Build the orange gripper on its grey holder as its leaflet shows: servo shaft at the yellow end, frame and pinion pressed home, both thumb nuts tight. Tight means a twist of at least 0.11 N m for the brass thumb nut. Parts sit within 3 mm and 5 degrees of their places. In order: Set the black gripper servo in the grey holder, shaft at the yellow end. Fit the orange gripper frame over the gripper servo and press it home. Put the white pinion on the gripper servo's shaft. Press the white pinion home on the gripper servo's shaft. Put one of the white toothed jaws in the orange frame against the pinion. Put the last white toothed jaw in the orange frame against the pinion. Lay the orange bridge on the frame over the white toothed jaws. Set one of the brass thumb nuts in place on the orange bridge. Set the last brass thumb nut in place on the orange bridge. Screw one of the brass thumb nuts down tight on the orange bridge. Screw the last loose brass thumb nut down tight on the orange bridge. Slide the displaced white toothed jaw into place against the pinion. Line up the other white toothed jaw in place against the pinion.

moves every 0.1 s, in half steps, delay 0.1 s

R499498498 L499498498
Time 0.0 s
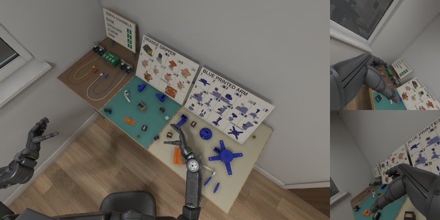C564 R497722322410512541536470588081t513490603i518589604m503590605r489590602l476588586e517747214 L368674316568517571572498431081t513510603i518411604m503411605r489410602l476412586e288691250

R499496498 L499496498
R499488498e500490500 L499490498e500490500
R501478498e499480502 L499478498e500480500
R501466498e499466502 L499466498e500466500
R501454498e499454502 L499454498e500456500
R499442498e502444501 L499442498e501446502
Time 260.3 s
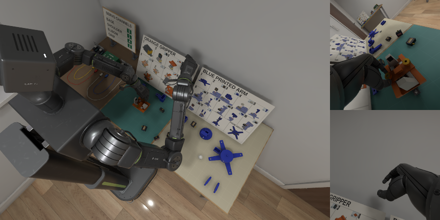C564 R518664396494554584548427550011t513523604i513556605m506536562r491533556l482534549e497699286 L457742387500600500419500559007t511474604i513447605m505463561r492466554l482467549e372671418

L499498498
hold
hold
hold
Lm500500501
L499498496
hold
Lt501499500
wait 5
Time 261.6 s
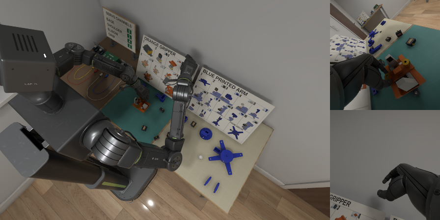C564 R518664396494554584548427550011t513523604i513556605m506536562r491533556l482534549e497699286 L457742387500600500419500559007t512474604i513447605m505463561r492466554l482467549e372671417

Lt501495499i500504499m500500499l500500499
Lt501494499i500506499m500500497r500500498l500500498
hold
Lm500500497r500500498l500500498
Lt501494499m500500497r500500498
Ll500499498
Lr499499498
hold
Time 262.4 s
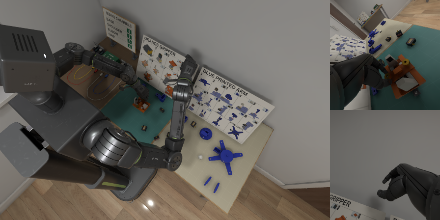C564 R518664396494554584548427550011t513523604i513556605m506536562r491533556l482534549e497699286 L457742387500600500419500558005t512474604i513449605m506463557r492466551l482467546e372671417

hold
L498498499500512500500t501490497i501509497
L501498498500524500500t502484494i503515494m500500499r500500499l500499499
L501498498502540501500t502482493i503517493m500500498r500499498
L502498499500552500500l500499498
L501498498500566500500m500500498r500499498
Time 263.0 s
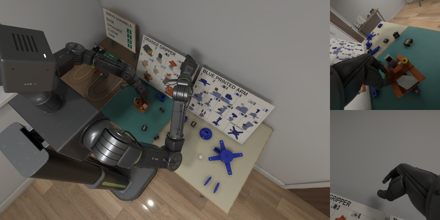C564 R518664396494554584548427550011t513523604i513556605m506536562r491533556l482534549e497699286 L457742387500600500428500569004t512472604i513449605m506463555r491465549l482465544e375671417

L501498498500574500500m500499498e555500491
L502498499500580500500t501483494i503517493
L502498499500578500500t500482494i503518493
L502498499498558499500t499483494i503517494
Lt499479491i504521491
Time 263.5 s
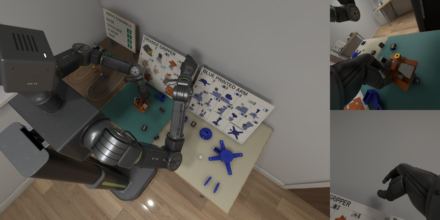C564 R518664395495554584548427550011t513523604i513556605m506536562r491533556l482534549e497699286 L458742387500600501465499594004t515472604i513449605m506462553r491464547l482465543e384671416

Lt498475489i505524488
Lt498472486i505528485
Lt506474486i505524485
Lt507482489i505523485
Lt508483489i505523484
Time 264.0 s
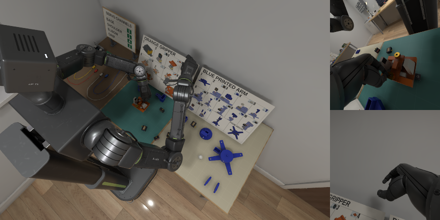C564 R519664395494554584548427549011t513523604i513556605m506536562r491533556l482534549e497699286 L459742386500600499479501598000t508456598i515459602m506462553r491464547l482465543e388671415

hold
R496498501 L496500501t507490494i503517489m500500501r500500501l500500501
L501500498t506506503i500501499m500501504r500502503l501501503
L503500497t505520507i498487504m500500506r500503505l501502505
Lt504521507i497484505m500501508r500501506l500501503
Lt505517505i498486504r500500504
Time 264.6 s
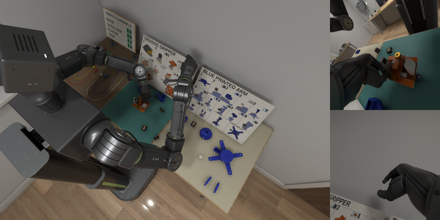C564 R518664395494554584548427550011t513523604i513556605m506536562r491533556l482534549e497699286 L459742386500600499479501598000t508460599i515458602m506463556r492466550l482466546e389672414

Lt504511502i499493501r500499503l500500501
Lt504506501m499500502r500500502
Lt501502501l500500501
Ll500500501
Lt500498500
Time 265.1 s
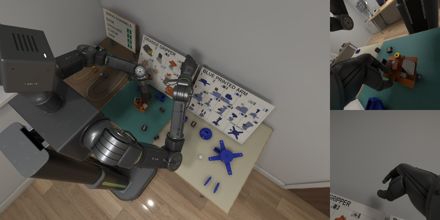C564 R518664395494554584548427550011t513523604i513556605m506536562r491533556l482534549e497699286 L460742386500600500479500598013t513479605i513444605m505463562r492466555l482467548e389672414

Lt500498499
L498498499l501500501
L498492499
L498486499
L498480499
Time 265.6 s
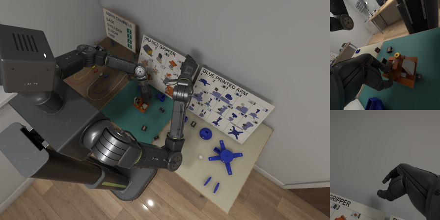C564 R518664395494554584548427550011t513523604i513556605m506536562r491533556l482534549e497699286 L460742386500600500479500598011t513477604i513444605m505463563r492466556l482467550e389672414

L498480499
L496484499
hold
L498494499
hold
